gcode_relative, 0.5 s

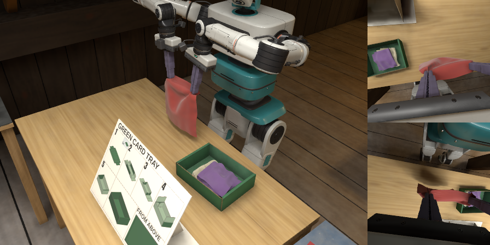R 327 -149 253, 2 12 -99, 3 99 12, 2. L 328 10 254, 8 -12 -99, -3 -99 12, 3. Base. Camera 1053 871 920, -50 -64 -59, -79 62 0

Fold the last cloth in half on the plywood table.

T1 G91 G1 X31.2 Y-5.1 Z-38.0 A0.2 B2.2 C0.5 S3.3
T2 G91 G1 X31.1 Y-5.2 Z-37.9 A0.2 B2.1 C0.0 S3.4
